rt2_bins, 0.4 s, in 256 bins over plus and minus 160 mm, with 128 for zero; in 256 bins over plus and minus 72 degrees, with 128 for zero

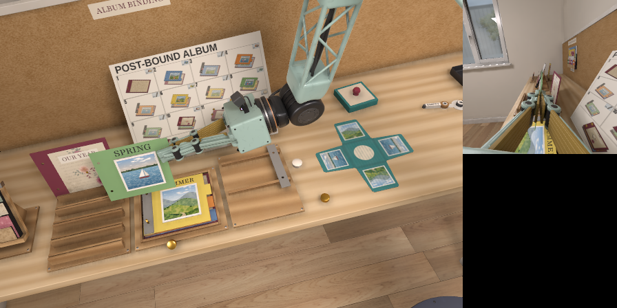R 742 -532 160, 98 4 -17, 0 -97 -23, 1. Base. Camera 634 46 778, -5 -65 -76, -98 19 -11

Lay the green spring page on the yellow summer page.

0 98 131 117 172 134 125 254 128 128 128
